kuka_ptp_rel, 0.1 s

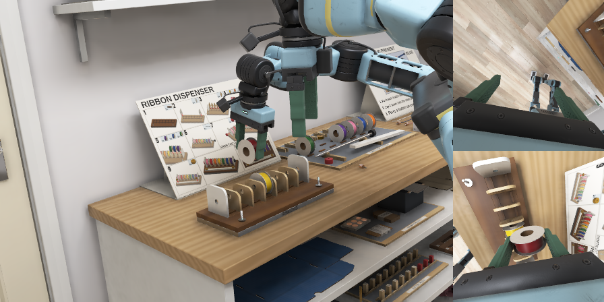R joints 141 21 -98 79 -85 92 -3, 613 -125 146, 17 -11 -98, 85 -49 20, 62. L joints 18 132 48 108 137 -98 45, 393 284 319, 0 0 -100, 0 -100 0, 110. Torso joints 304. Base. Camera 240 1131 523, 32 -91 -28, -95 -30 -8

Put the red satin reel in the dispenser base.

R: PTP_REL {A1 -0.33, A2 -3.32, A3 0.29, A4 -3.46, A5 -0.01, A6 0.15, A7 -0.03}
R: GRIP(49.7)
